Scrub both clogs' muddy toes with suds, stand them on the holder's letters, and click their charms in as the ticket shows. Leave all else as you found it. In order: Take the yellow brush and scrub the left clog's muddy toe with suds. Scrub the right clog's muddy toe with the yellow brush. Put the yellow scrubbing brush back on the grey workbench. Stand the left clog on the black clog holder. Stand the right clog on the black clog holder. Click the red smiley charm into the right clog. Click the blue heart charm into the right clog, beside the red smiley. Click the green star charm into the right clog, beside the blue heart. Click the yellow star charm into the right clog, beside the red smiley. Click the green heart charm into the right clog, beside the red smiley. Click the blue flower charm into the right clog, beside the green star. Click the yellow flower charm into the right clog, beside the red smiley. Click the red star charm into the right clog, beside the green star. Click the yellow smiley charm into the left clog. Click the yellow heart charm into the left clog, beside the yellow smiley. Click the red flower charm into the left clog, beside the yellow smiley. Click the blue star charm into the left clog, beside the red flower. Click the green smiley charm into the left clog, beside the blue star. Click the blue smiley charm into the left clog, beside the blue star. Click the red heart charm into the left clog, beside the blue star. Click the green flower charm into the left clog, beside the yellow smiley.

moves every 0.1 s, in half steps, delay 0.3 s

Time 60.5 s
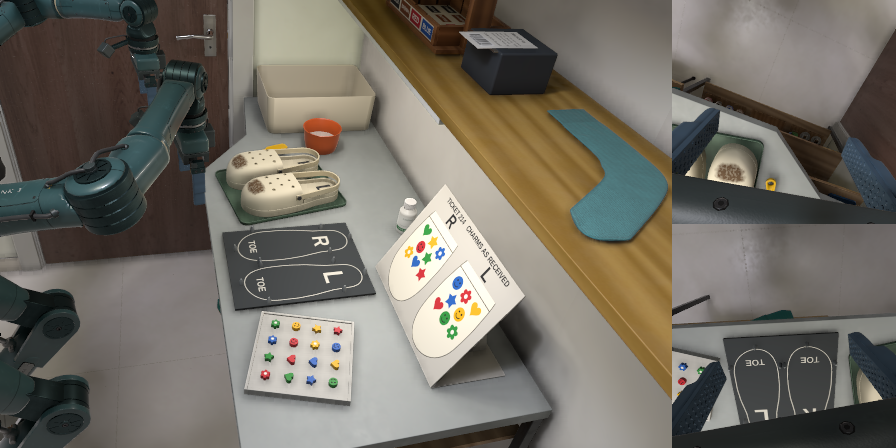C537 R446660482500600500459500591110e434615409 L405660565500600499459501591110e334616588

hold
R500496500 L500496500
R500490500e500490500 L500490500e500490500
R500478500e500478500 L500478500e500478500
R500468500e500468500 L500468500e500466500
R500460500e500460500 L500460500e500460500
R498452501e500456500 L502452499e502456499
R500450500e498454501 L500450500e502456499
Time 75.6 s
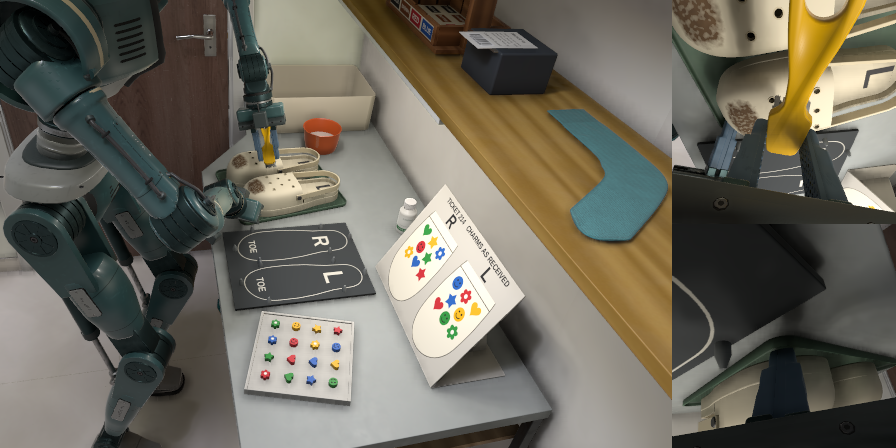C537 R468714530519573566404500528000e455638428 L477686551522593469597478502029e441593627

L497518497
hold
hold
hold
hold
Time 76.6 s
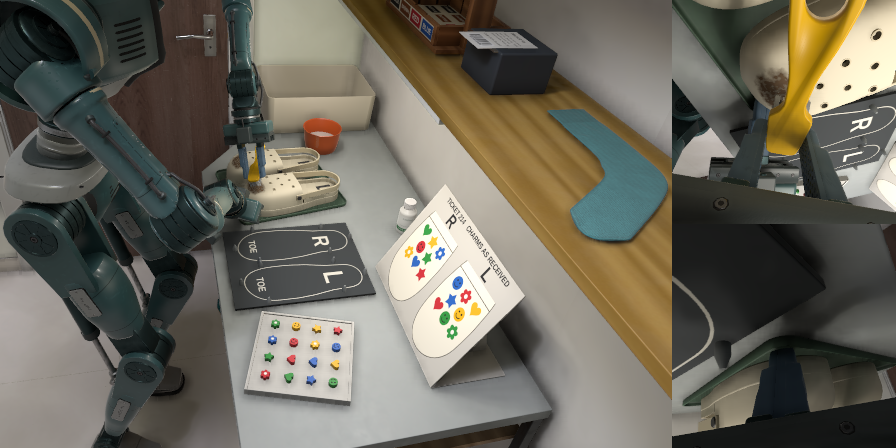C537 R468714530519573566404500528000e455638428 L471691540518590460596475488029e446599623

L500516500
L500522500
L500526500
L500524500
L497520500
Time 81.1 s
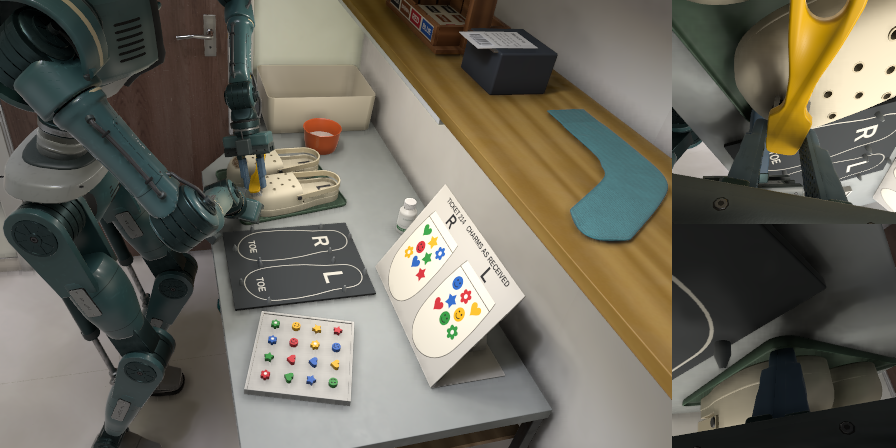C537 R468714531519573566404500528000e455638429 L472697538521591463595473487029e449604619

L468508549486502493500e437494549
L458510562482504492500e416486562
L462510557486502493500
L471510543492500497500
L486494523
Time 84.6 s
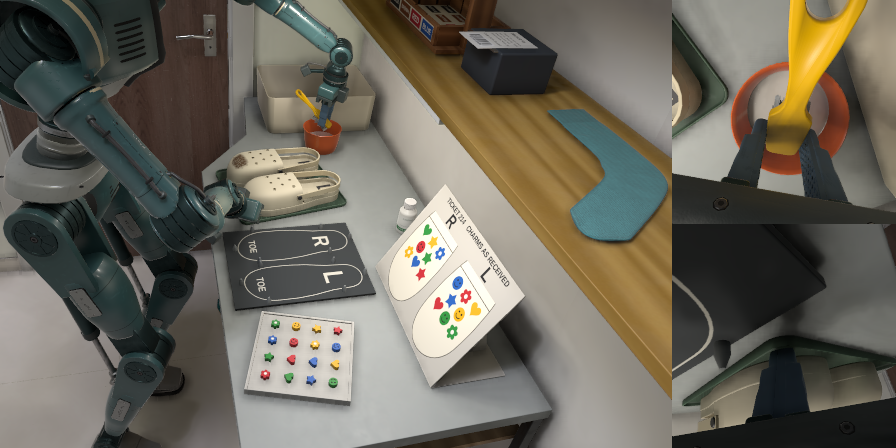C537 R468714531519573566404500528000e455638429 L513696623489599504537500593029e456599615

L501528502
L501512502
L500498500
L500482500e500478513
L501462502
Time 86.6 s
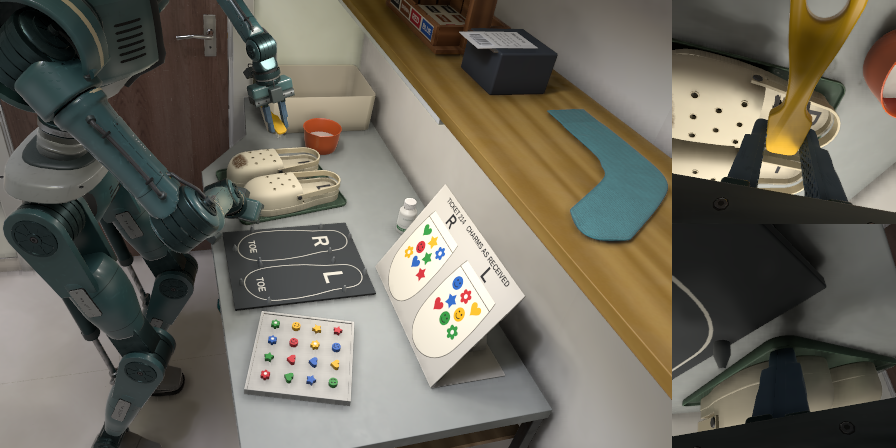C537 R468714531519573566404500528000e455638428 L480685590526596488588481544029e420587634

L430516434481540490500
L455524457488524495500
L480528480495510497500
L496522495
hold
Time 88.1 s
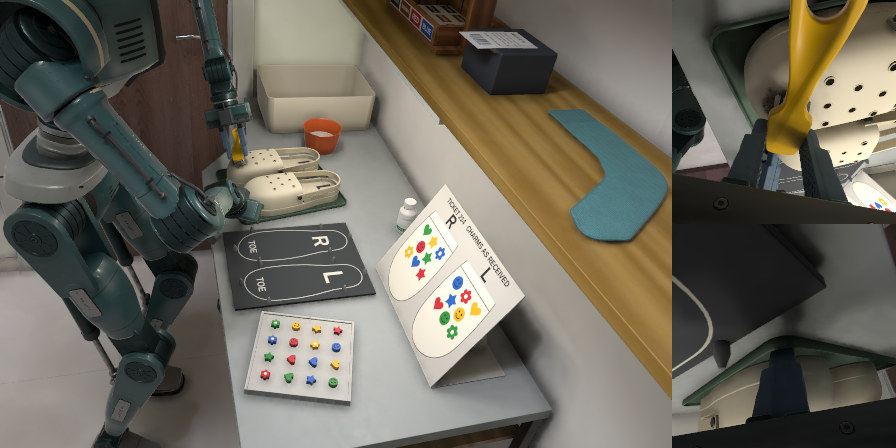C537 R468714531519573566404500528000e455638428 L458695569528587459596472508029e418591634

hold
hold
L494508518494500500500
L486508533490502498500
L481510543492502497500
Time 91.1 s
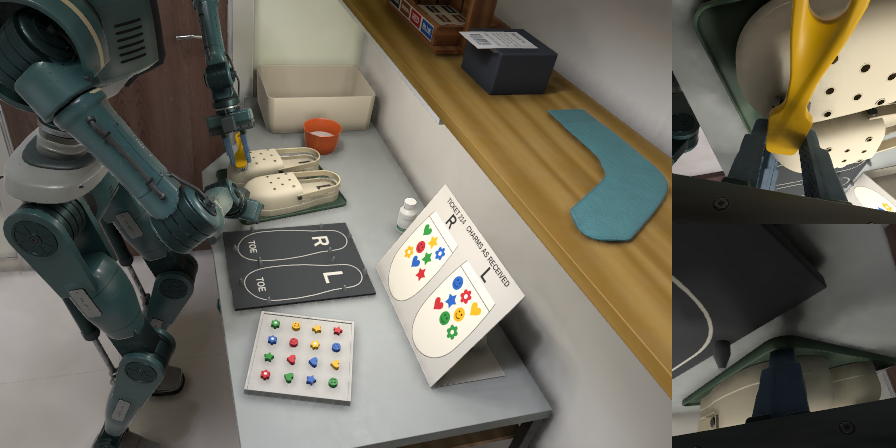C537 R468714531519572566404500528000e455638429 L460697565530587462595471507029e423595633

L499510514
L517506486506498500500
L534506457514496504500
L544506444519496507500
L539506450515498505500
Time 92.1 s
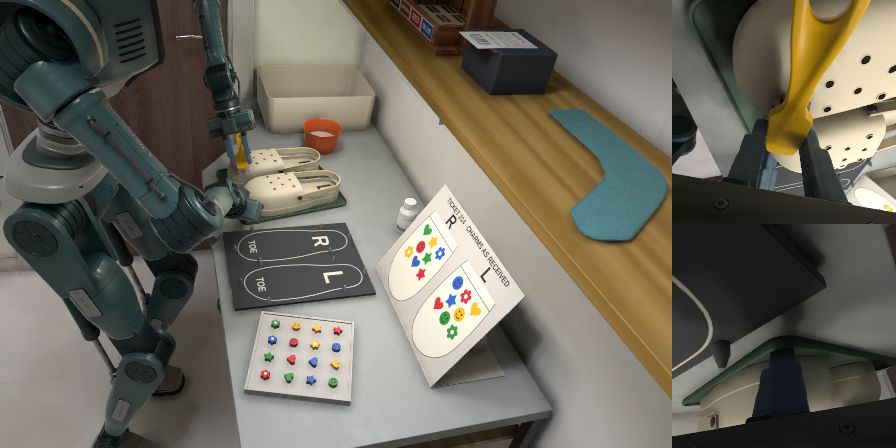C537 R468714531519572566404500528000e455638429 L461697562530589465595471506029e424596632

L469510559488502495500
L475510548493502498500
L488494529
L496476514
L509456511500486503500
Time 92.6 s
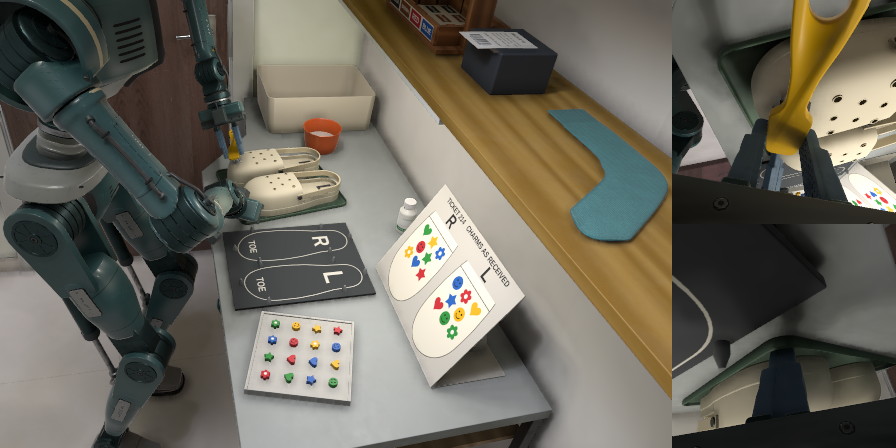C537 R468714531519572566404500528000e455638429 L454697573534583455594466508029e414590635

L520448520500468506500
L526466530499454508500
L533490535497444508500
L534502537494440508500
L534504537494440508500
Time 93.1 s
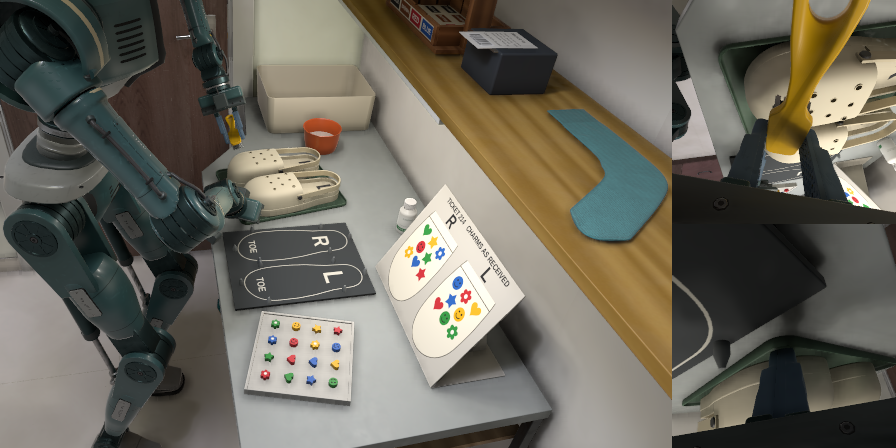C537 R468714531519573566404500528000e455638429 L456688579538584461592469524029e408582636

L533504538492440507500
L533504538492440507500
L531504539491440505500
L531504539491440505500
L530504538490442503500
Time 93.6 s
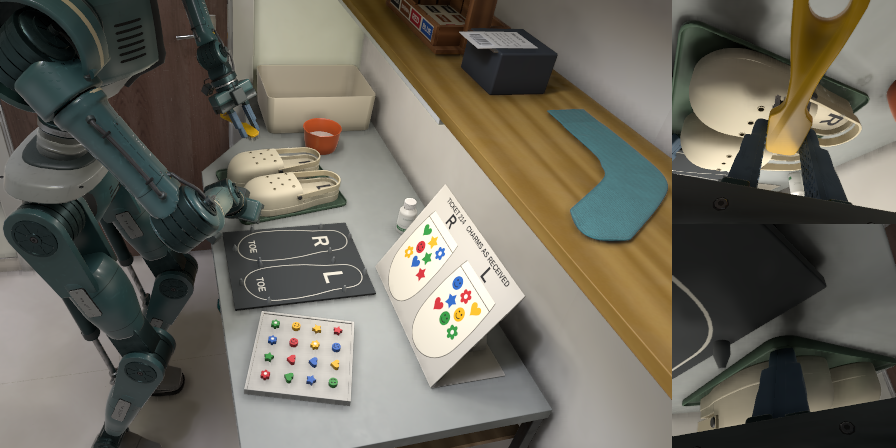C537 R468714531519573566404500528000e455638429 L464688589548586481567478571029e407582636

L531504536489442502500
L531504536490442501500
L530504538492442499500
L528504539490442498500
L527504537489442496500
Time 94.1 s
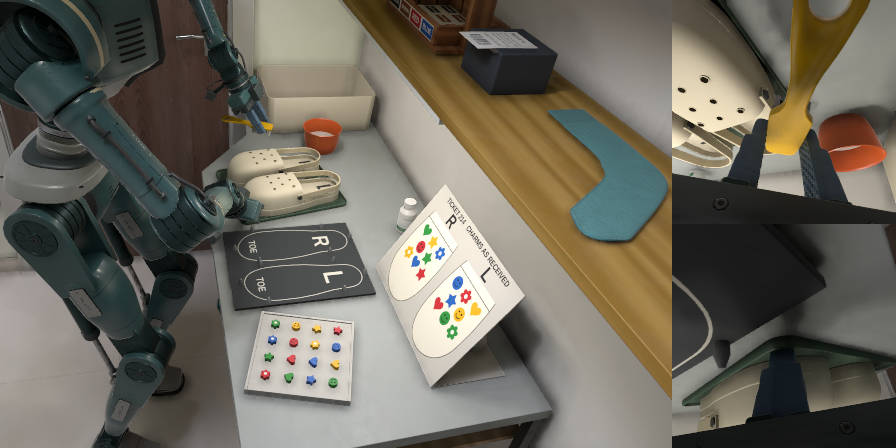C537 R468714531519573566404500528000e455638429 L473689599550587501518489598029e410585635

L527504535490444495500e526510499
L526508533493448495500e531510497
L521516524495462497500
L509526513496478498500
L502520506499490498500
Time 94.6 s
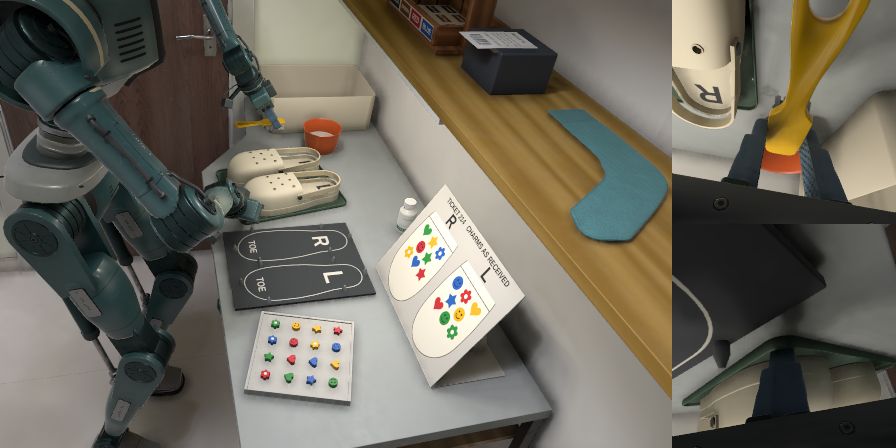C537 R468714531519573566404500528000e455638429 L480690609547586520464498593029e415589635

L501508502
hold
hold
hold
hold
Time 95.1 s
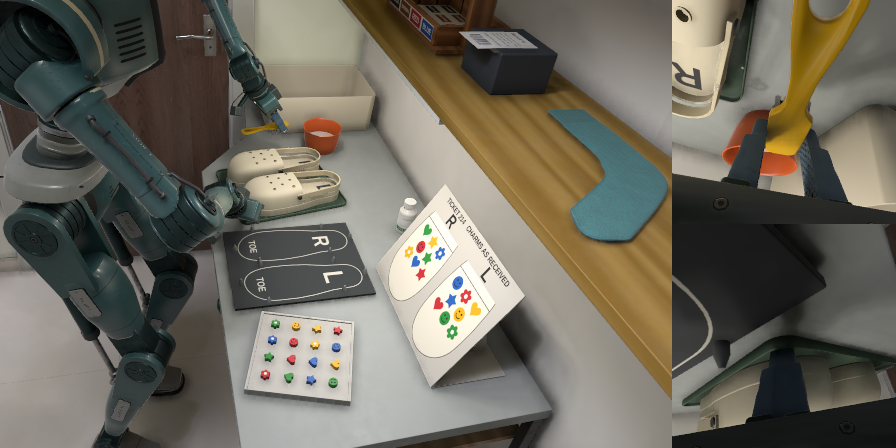C537 R468714531519573566404500528000e455638429 L482694612544586525450500587029e421592634

hold
hold
hold
R499500496 L500516500
R499480496 L500532500
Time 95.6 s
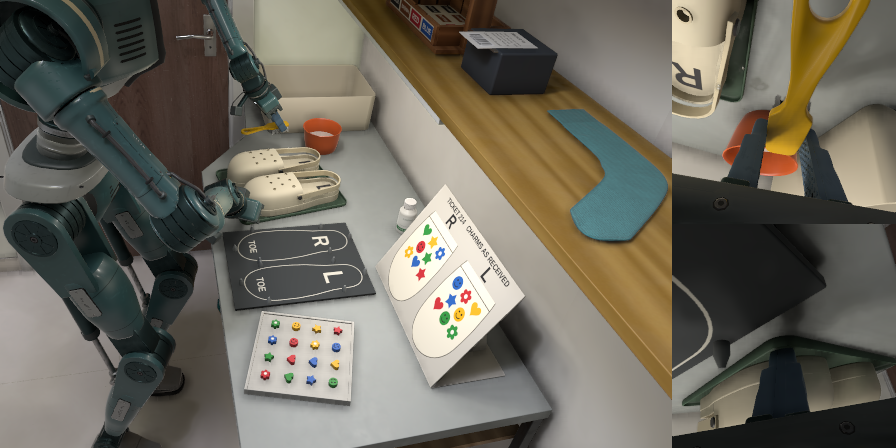C537 R468714531519573566404500528000e455638429 L482694612544586525451500587029e421592634

R500440497 L500550500
R503412492497504500528 L499562498
R516420463493520504500 L499564498
R529444430487538506500 L500556500
R541464407484552509500 L500536500
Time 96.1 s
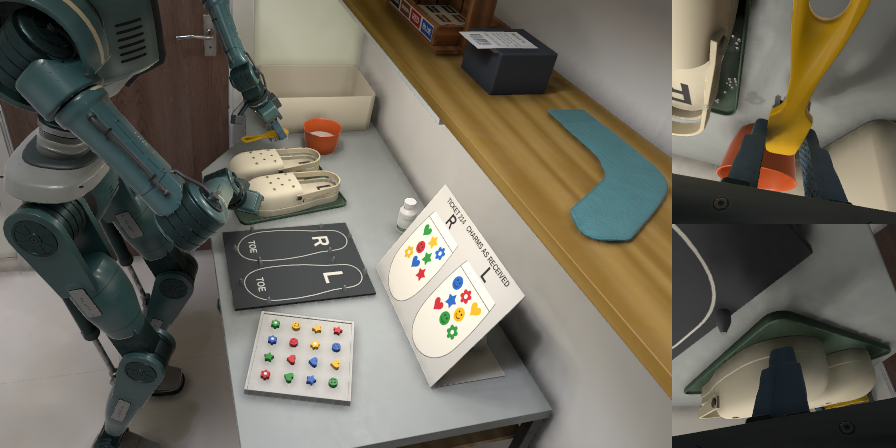C537 R468705530519574565404500528000e457635427 L482702612544586525451500587029e424595632

R543482397484558512500 L500516500500500500519
R544490391483560514500 L500506500
R541490391483560514500 L500498500
R541488391485562516500 L500484500
R539488392489562518500 L500464500
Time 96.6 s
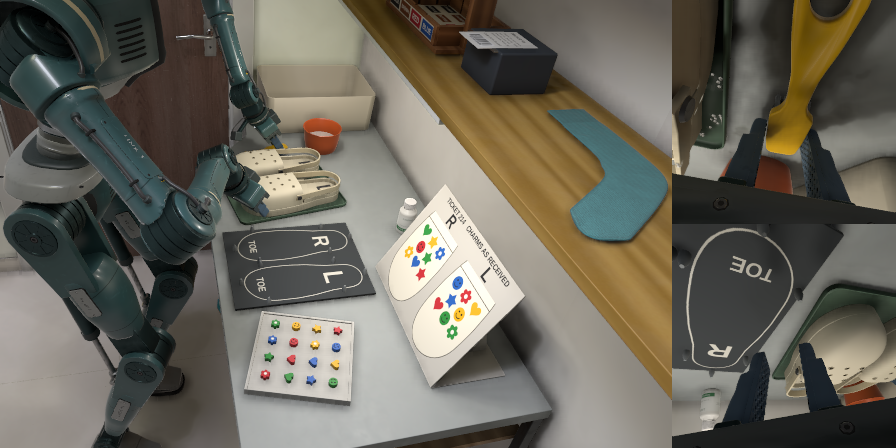C537 R478693508535583542424499565028e456630413 L482713612544586525451500587036e430603629

R538488391491560521500 L500434500
R536490392494560521500 L499410498498500501476
R536488395494560521500 L504402486497502505500
R533486398497560521500 L511410470495504510500
R534486399500560521500 L525450434490510519500
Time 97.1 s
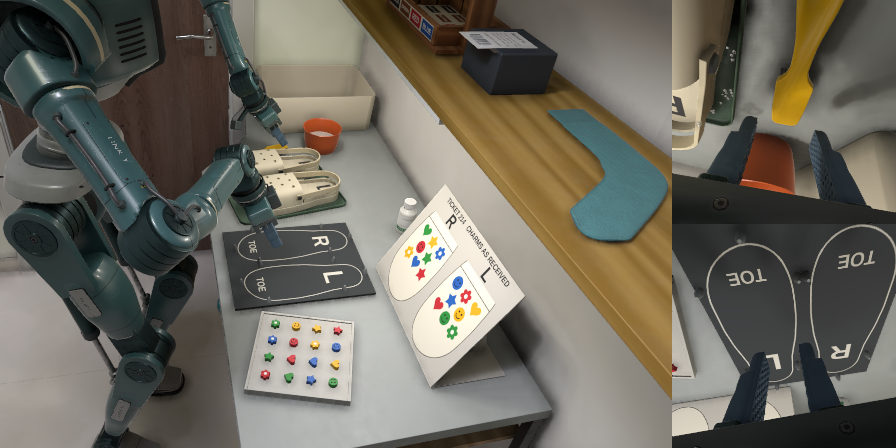C537 R489689478535593511472499596028e452625402 L482702612544586525451500587047e426598632

R534488399503560521500 L534490399486514530500e569516482
R533488400505560522500 L541512383484518537500e602526468
R533486400507560520500 L540518381483518538500e610528456
R533486406510556518500 L535520388484516537500
R530486416510552515500 L533518398489514533500
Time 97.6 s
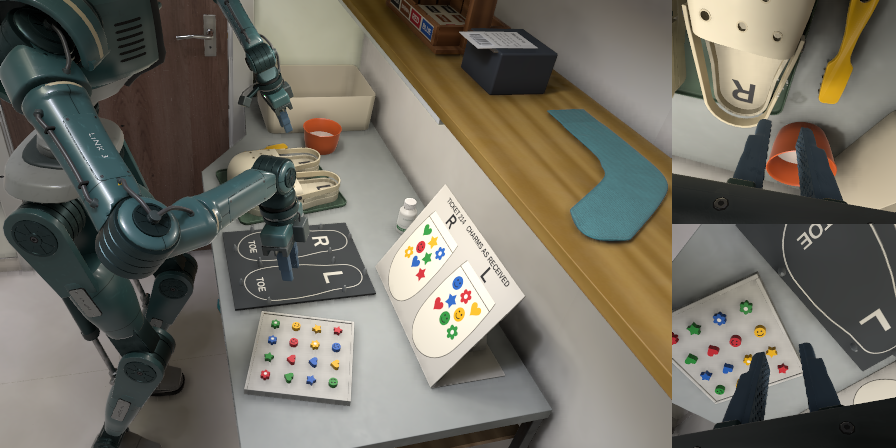C537 R498686450517599495530500595028e449618392 L488687595530594513458500591024e425592633

R522490439506538510500 L524512421492510525500
R513494463505524506500 L514506451493508517500
R506496482 L506502479
R503500495500502500500
hold
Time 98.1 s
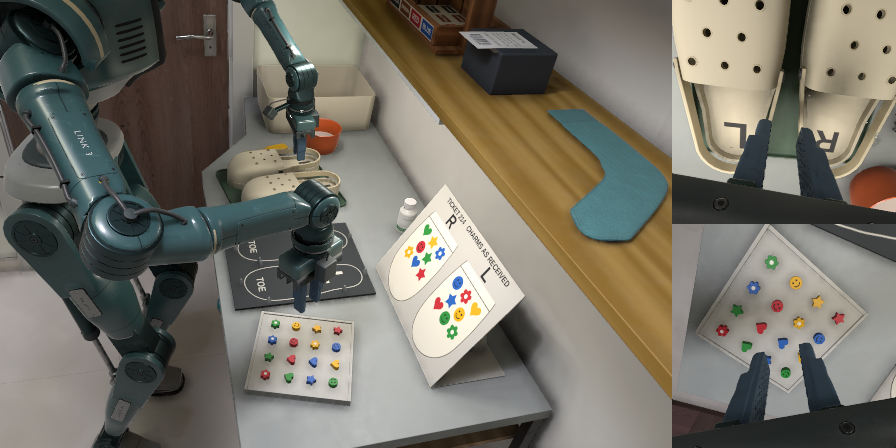C537 R506683429501600499569500573028e445613386 L497691568502600501471500596024e452599619

L500502500
hold
L500510500
L499522498
L499540498
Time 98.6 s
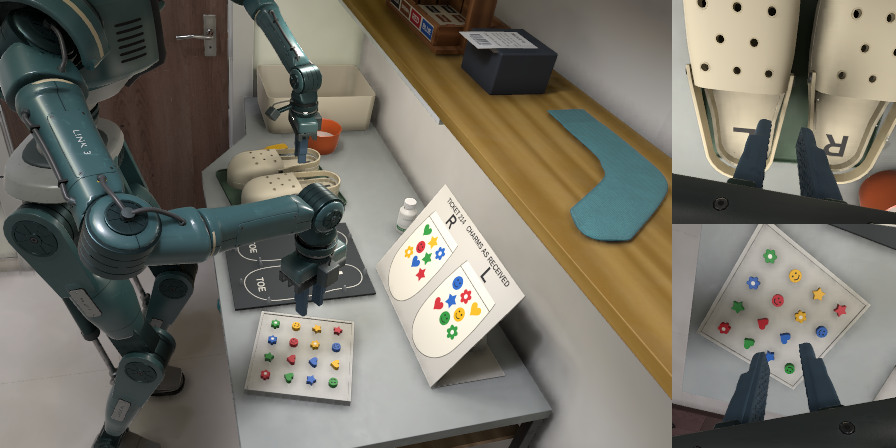C537 R506682427500600500571500571028e445613386 L497692567500600499472501596024e454600617

L499550498
L499550498
L500542500e510516484
L501528502
R499500498 L500514500500500500476
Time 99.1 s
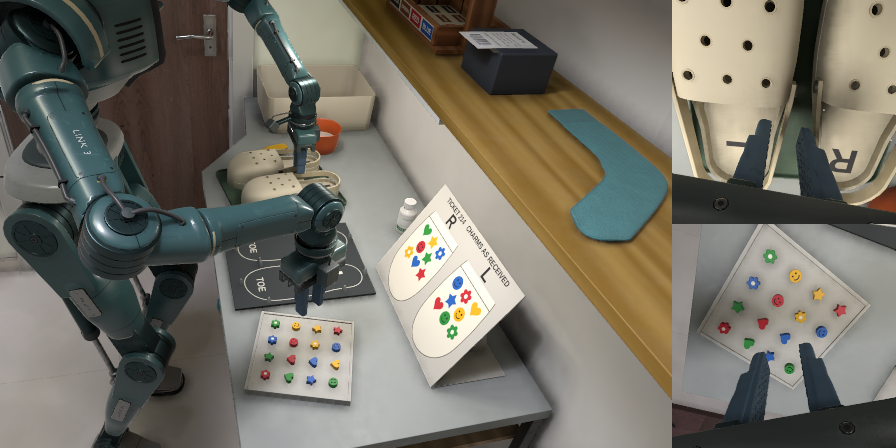C537 R506682427500600500571500571028e445613386 L497701566500600499472501596024e455604615

hold
L500500500
hold
hold
hold
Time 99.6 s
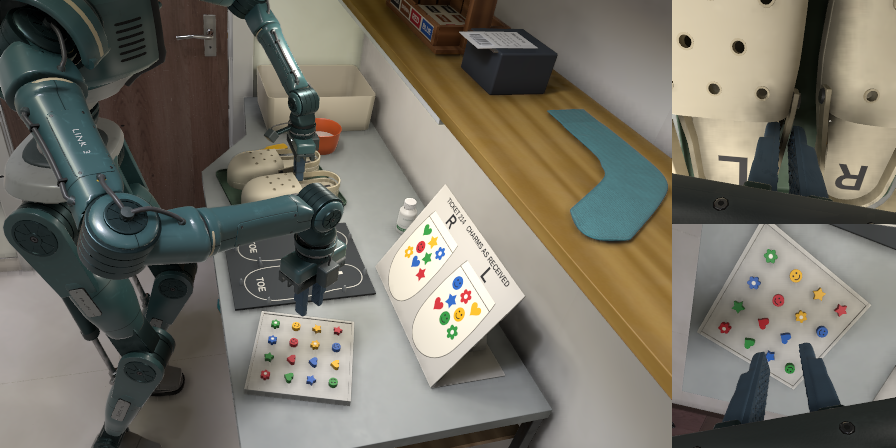C537 R506682427500600500571500571028e445613386 L497706566500600499472501596005e456607612

hold
hold
L500498500
L500484500
L500464500
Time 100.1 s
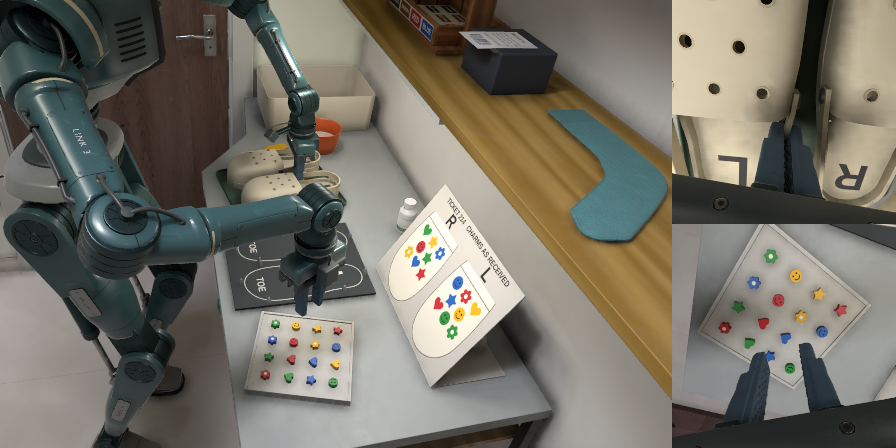C537 R506682427500600500571500571028e445613386 L497706567500600499472501596003e456607612

L502434499
L502412493
L507416468500502500500
L510438436500504500500e531480478
L517466403500506500500e556494449
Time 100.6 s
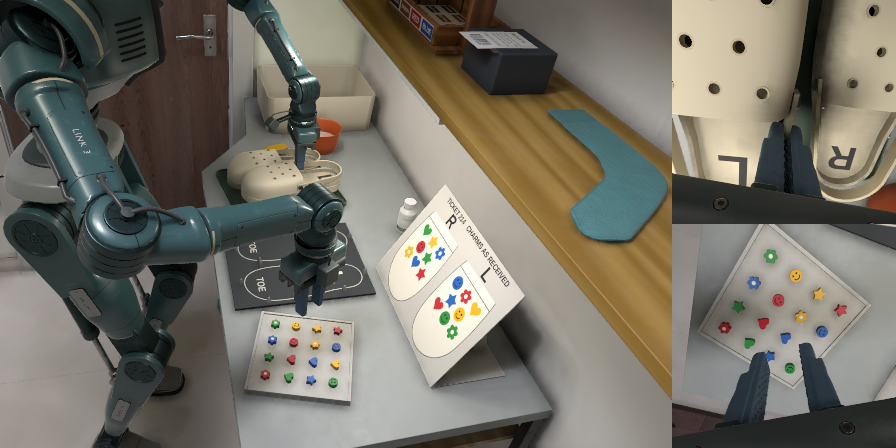C537 R506682427500600500571500571028e445613386 L497698566501600499472501596003e455603615

L520488385500508500500
L519500378498508501500
L521502377498506501500
L521500377500506500500
L521500377500508500500e545512396
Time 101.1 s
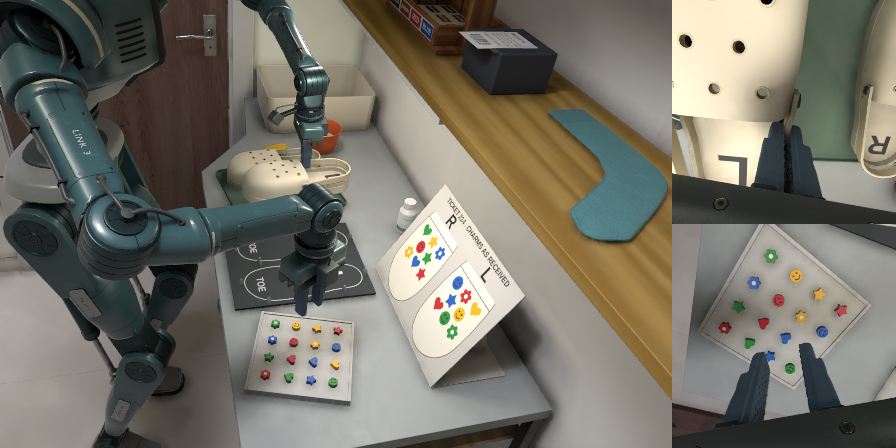C537 R506682427500600500571500571028e445613386 L501684544501600500477500597003e464599607

L522500378499508498500e536510392
L522500378499508498500e527512387
L520504385499508498500e517514388
L516512396500506500500e505516395
L511536433498504501500e494526423
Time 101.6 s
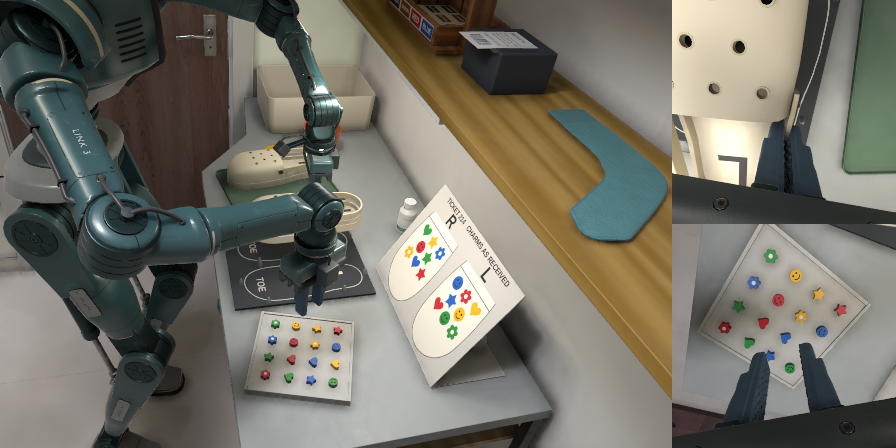C537 R506682427500600500571500571028e445613386 L507684510500600500483500599003e478604579

L505558469e486532454
L502558493
L500544500
L500524500
hold
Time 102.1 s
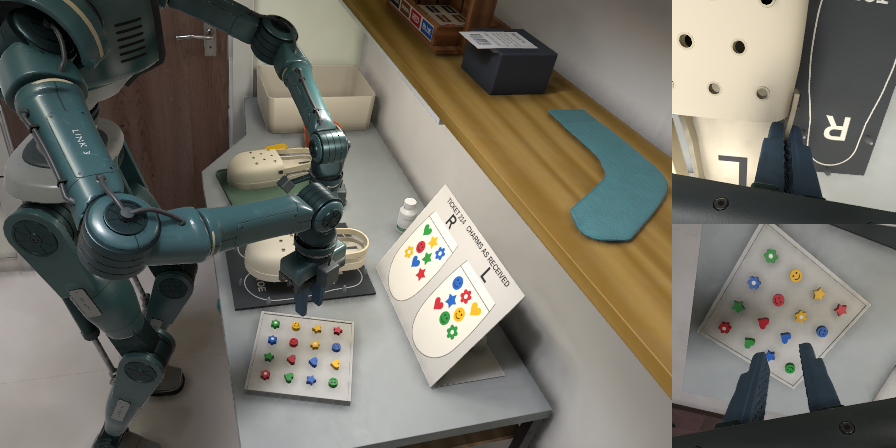C537 R506682427500600500571500571028e445613386 L510692491499600499487500599003e479610554

hold
hold
L498508501
L497518503
L497524503
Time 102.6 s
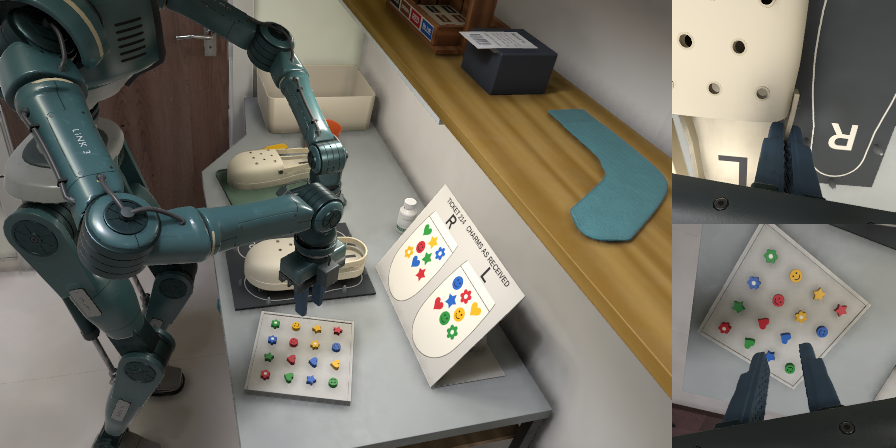C537 R506682427500600500571500571028e445613386 L510698491500600499487501599003e477614552

L498524501
L498522501
L500518500
L500510500
hold
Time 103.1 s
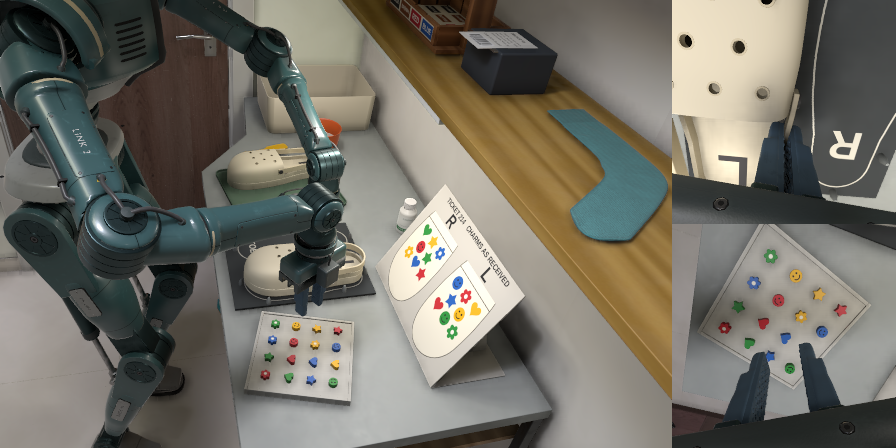C537 R506682427500600500571500571028e445613386 L510702491500600499487501599003e476616551

L498504501500500500500
hold
L500504500500500500512
R500500503500504500500 L500502500
R500500503500508500500
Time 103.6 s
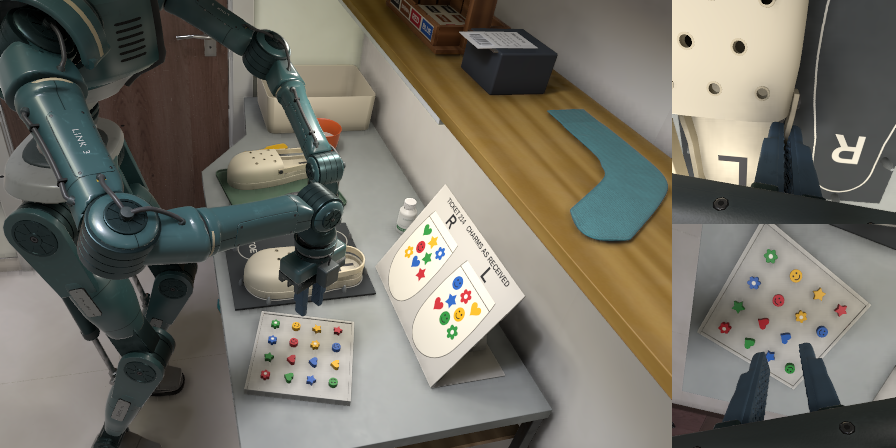C537 R506682427500600500571500571028e445613386 L510704491500600499487501599003e475618550

L500498500
L500496500
L500482500
L500464500
L500436506500498500500e520462530
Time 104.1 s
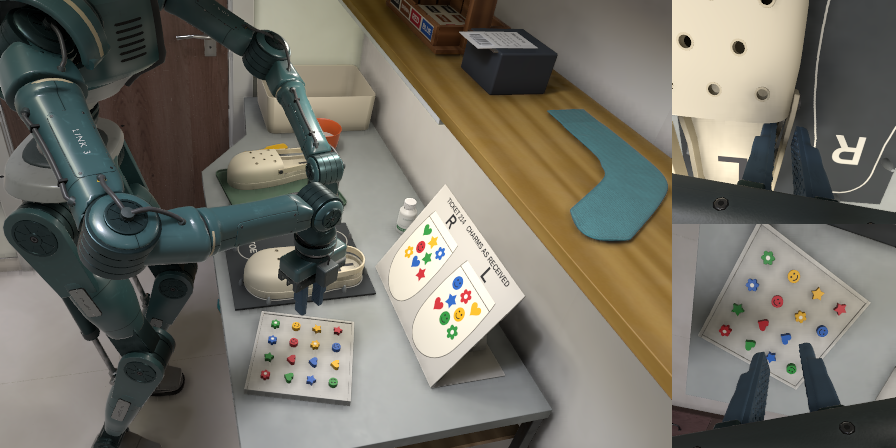C537 R506682427500600500573500568028e445613386 L510705491500600499487501599015e475618550

L497418518500496500509
L490438556500492500500
L482470595500488500500
L476494616500484500500e489484615
L476504619501482502500e477484612
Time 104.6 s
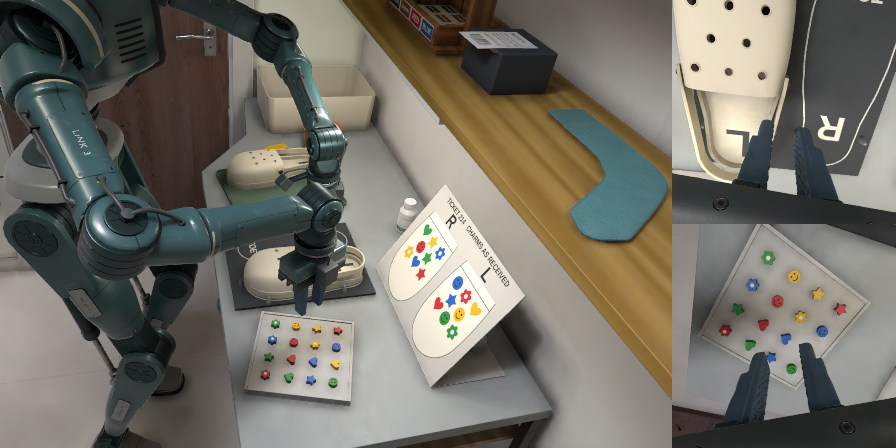C537 R506682427500600500573500568028e445613386 L509690494500600499485501599023e479610557

L475508622501482502500e468488607
L476508619498484501500e460488603
L475508622498484501500e451486600
L477506620501484502500e446486591
L474508620501484502500e441484585
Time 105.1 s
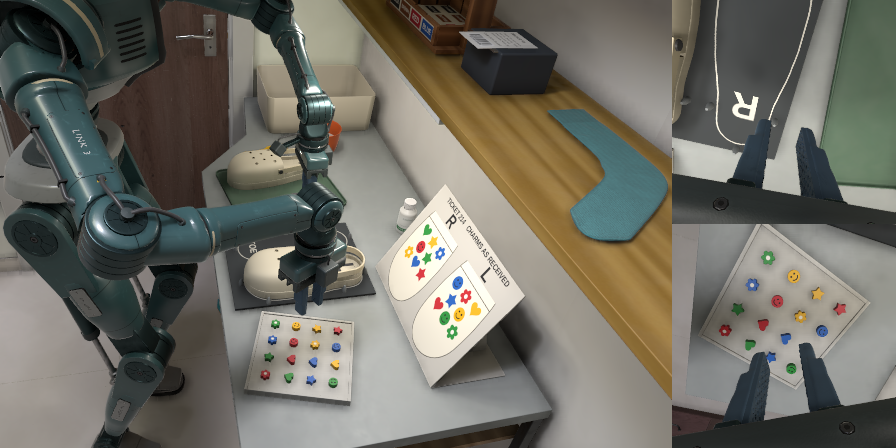C537 R506682427500600500573500568028e445613386 L503689526501600499470501595024e474606587

L474508617500484500500e437482578
L477506615500484500500
L478506603501484502500
L484504577501488502500
L491502548500494500500
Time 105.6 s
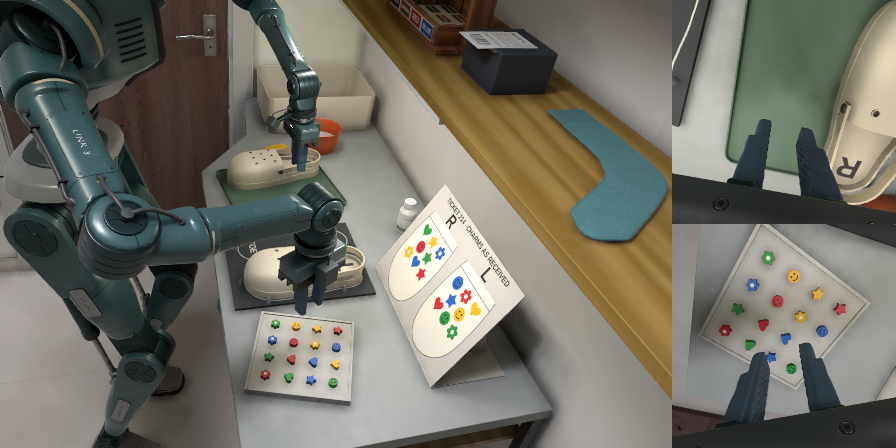C537 R506682427500600500573500568028e445613386 L496691559501600499456502590024e459601612

L495502522
hold
hold
L502510499
L502522499
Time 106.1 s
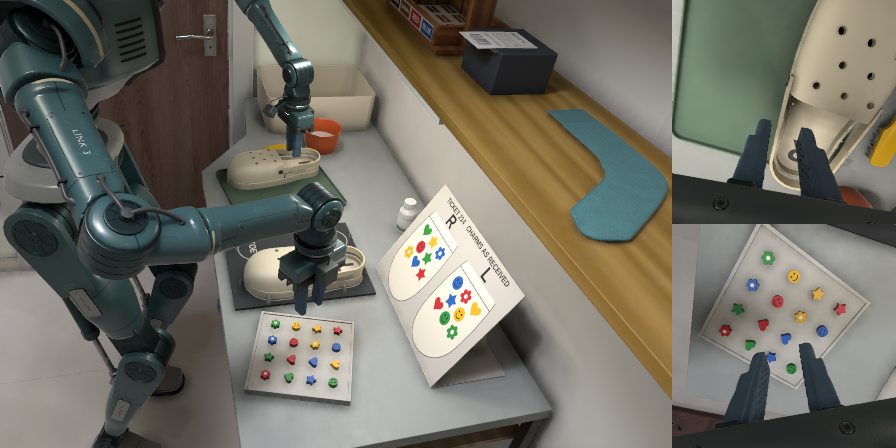C537 R506682427500600500573500568028e445613386 L493692574501600498449502586024e448599622

L499540498
L500550497
L500550500e514522483
L500542500e515514484
L500528500e509510489
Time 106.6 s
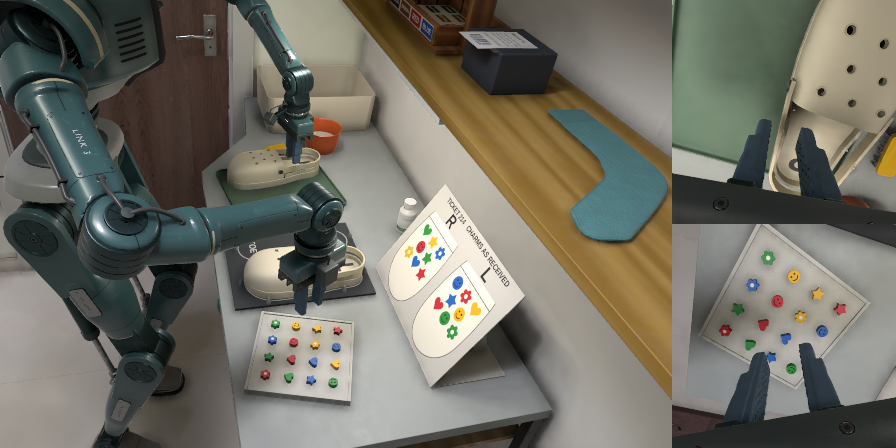C537 R506682427500600500573500568028e445613386 L493698573500600499449501586024e449601620

L502512499500500500476e503508495
L500504500
hold
hold
hold
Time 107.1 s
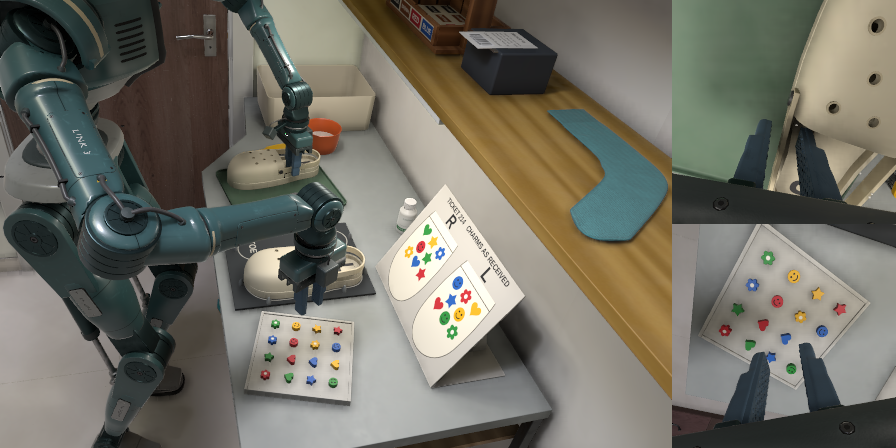C537 R506682427500600500573500568028e445613386 L493706573500600499449501586023e451605617

hold
hold
hold
L500498500
L500484500
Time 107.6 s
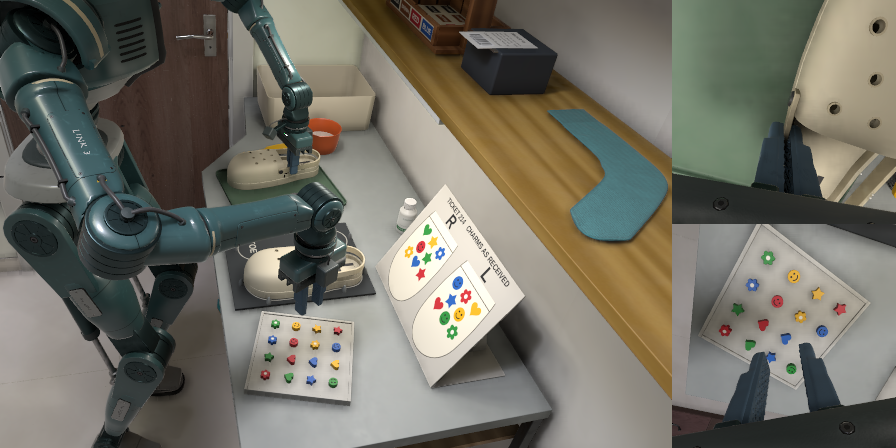C537 R506682427500600500573500568028e445613386 L493706573500600499449501586003e451605617

L500464500
L500434500
L500412494
L507416468500502500500
L513436436500504500500
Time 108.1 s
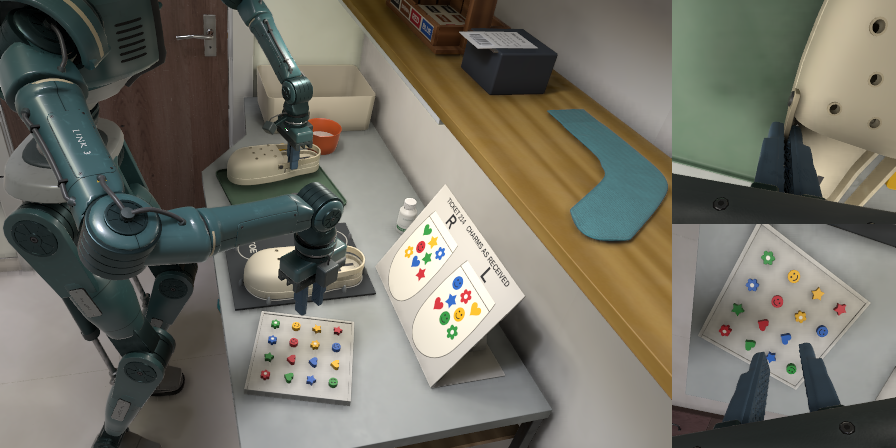C537 R506682427500600500573500568028e445613386 L493701573500600499449501586003e450603618

L520466406501506502500e559500455
L524490387501506502500e574510433
L526500380500506500500e573518422
L526500377500508500500e566522414
L523500380500508500500e559518409
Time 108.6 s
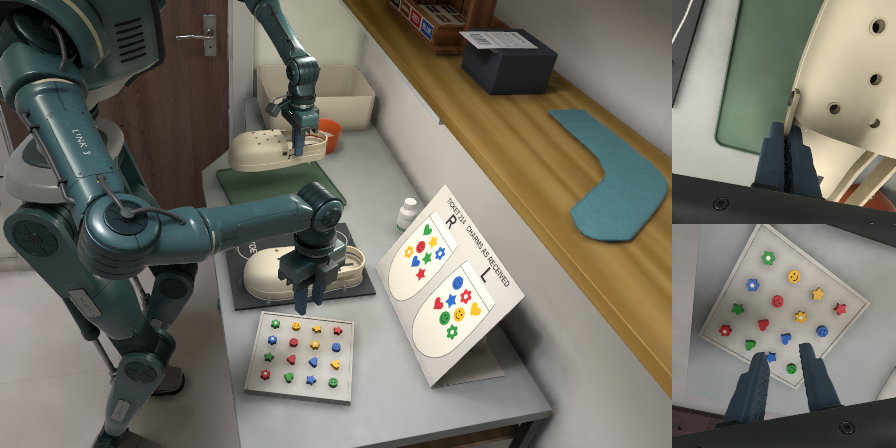C537 R506682427500600500573500568028e445613386 L495684560500600499452501588003e455598617

L523500380500508500500
L525500378499508498500
L525500378499508498500
L521504387500506500500e528512394
L519514399500506500500e519512396
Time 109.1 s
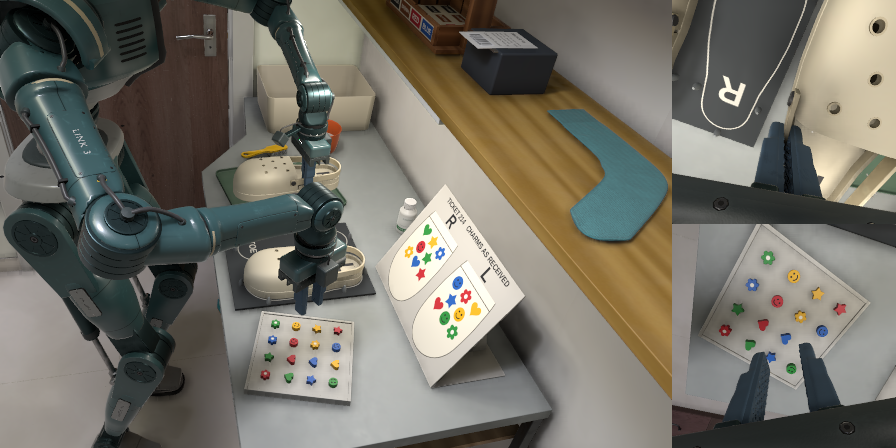C537 R506682427500600500573500568028e445613386 L503684524500600499459500591003e473603592

L515536434
L506558471
L502558493
L500542500
L500522500
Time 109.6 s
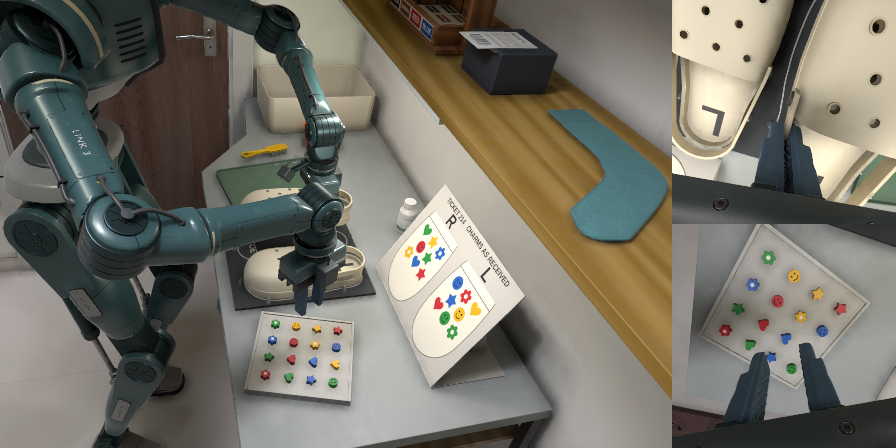C537 R506682427500600500573500568028e445613386 L508690499500600500463500593003e479608565

hold
L500500503
hold
L500500500
L500508500
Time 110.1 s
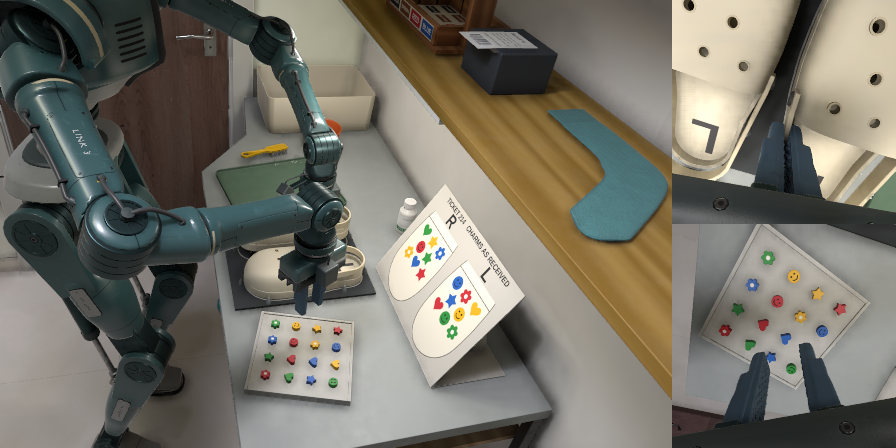C537 R506682427500600500573500568028e445613386 L508698498500600499463501593003e477614561

L500518500500502500500
L500524500
L500524500
L500522500
L500518500
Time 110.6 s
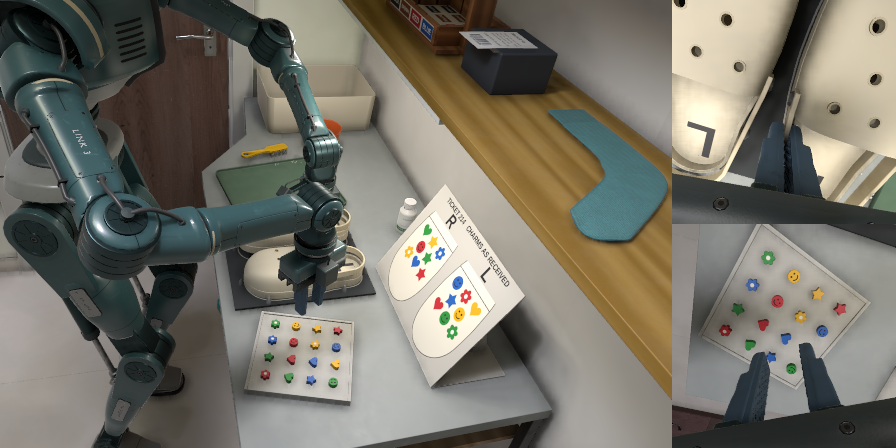C537 R506682427500600500573500568028e445613386 L508700499500600499464501593003e477615561

L500510500
L500504500
hold
hold
R495512504500502500497 L500502500500500500512
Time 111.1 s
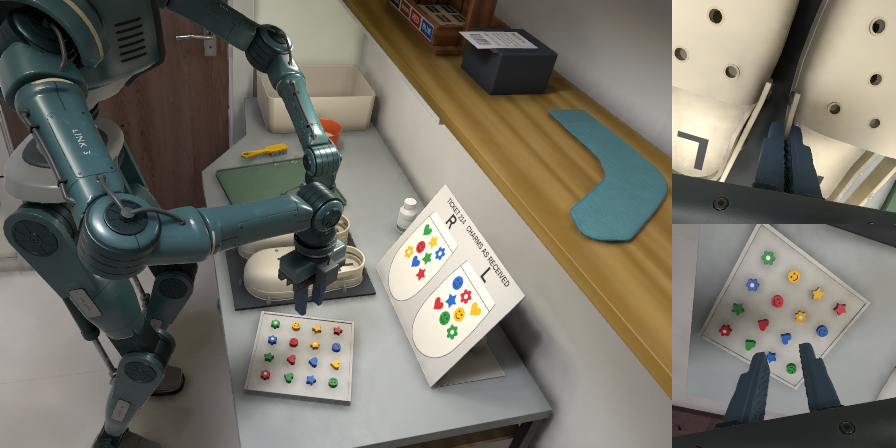C537 R506682427500600500573500568028e445613386 L508704498500600499464501593003e476618559

R491528508
R485552516500504500500 L500500500
R481572521500508500500 L500496500
R482582518 L501482502
R488582513500504500500 L501464502e512478511
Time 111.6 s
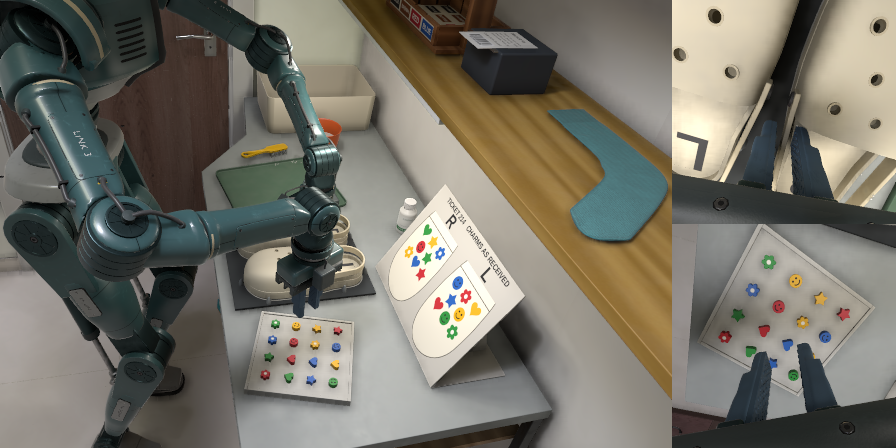C537 R505686429500600500574500567025e445614386 L508705498500600499464501593015e475618559

R495562507 L501436504e518460524
R498538501 L497418515500502500540
R500518500 L490426553500506500540
L482448589501512502540
L479468613501516502533e482468611
